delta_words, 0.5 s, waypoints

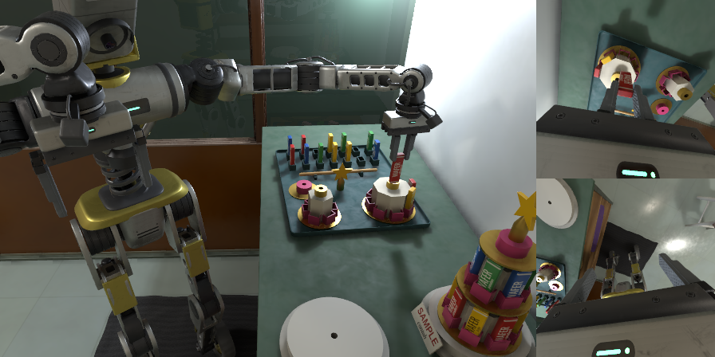R -244 305 438, 0 100 0, -82 0 -57, 110. L 340 497 857, -1 100 0, -99 -1 -17, 26. Base. Camera 1525, -1 55 84, 100 2 0

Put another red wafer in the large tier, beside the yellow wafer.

R near 1 L right 14 down 10 near 30 cw 5 tipright 1 close 2 B500500500
